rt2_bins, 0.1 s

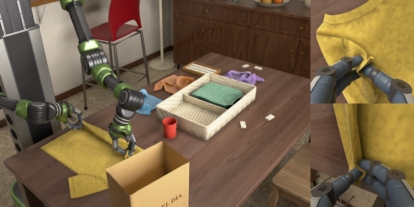R 285 31 28, 0 53 -85, 0 -85 -53, 0, tips 0 -7 146, 12 3 148, -12 3 147. L 604 30 34, 6 13 -99, -40 -90 -14, 0, tips 0 7 146, 12 -7 147, -12 -6 147. Base. Camera 1406 -639 864, -59 63 -51, 74 67 -4

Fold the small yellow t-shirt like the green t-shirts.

0 128 128 128 128 128 128 255 128 125 131 128 131 130 128 132 130 128 128 128 128 128 128 255 128 131 131 128 125 130 128 125 130 128 128 128
